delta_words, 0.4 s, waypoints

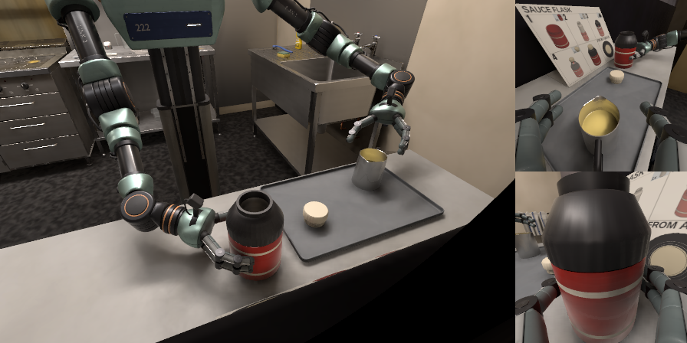R -16 402 335, 97 13 -21, -21 0 -98, 96, tips 0 -58 146, 12 55 147, -12 55 147. L 308 331 598, -49 39 -78, -82 9 56, 112, tips 0 65 146, 12 -64 146, -12 -64 146. Base. Camera 462, -1 58 82, 100 1 0

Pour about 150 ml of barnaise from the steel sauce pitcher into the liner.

R right 1 down 1 close 15t500535498i500472499m500472499 L right 22 down 6 away 37 tipnear 2 ccw 7 tipleft 7 open 1t500500500i500500500m500500500 B500500500
